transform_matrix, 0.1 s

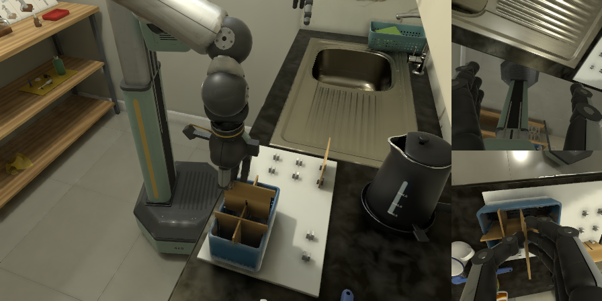R 285 -672 187, 5 12 -99, 26 96 13, 0, tips 0 -10 144, 23 6 146, 0 5 146, -23 6 146. L 482 -61 342, 0 0 -100, 0 -100 0, 126, tips 0 76 145, 23 -74 147, 0 -74 147, -23 -74 147. Base. Camera 311 -1156 693, -6 75 -66, 100 7 -1
right matrix: -0.964 0.262 0.046 0.285 0.266 0.956 0.122 -0.672 -0.012 0.130 -0.991 0.187; gripper: 0.000; thumb: 0.000 -0.010 0.144; index: 0.023 0.006 0.146; middle: 0.000 0.005 0.146; ring: -0.023 0.006 0.146
left matrix: 1.000 0.000 -0.002 0.482 0.000 -1.000 0.002 -0.061 -0.002 -0.002 -1.000 0.342; gripper: 0.126; thumb: 0.000 0.076 0.145; index: 0.023 -0.074 0.147; middle: 0.000 -0.074 0.147; ring: -0.023 -0.074 0.147
base: 0.000 0.000 0.000

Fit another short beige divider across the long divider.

right matrix: -0.964 0.262 0.046 0.286 0.266 0.956 0.122 -0.672 -0.012 0.130 -0.991 0.184; thumb: 0.000 0.011 0.133; index: 0.023 -0.005 0.141; middle: 0.000 -0.009 0.138; ring: -0.023 -0.006 0.141
